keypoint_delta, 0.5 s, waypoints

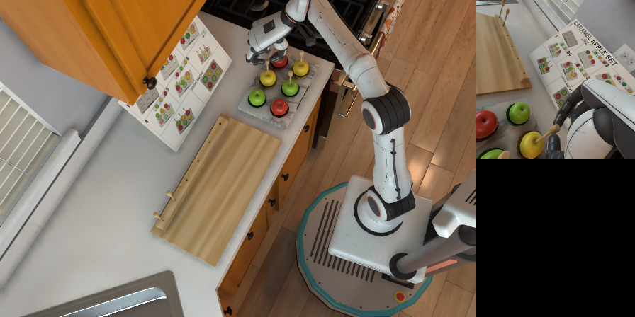R -10 1319 848, -1 100 -1, -99 -1 -16, 5, tips 24 47 154, 26 83 156, 10 63 90, -15 61 80, -31 59 72. Base. Camera 1460, -8 93 35, 100 8 0

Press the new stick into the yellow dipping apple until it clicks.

R525480502508499501494499498t500496500i499508500m499498514r500497512l501497508
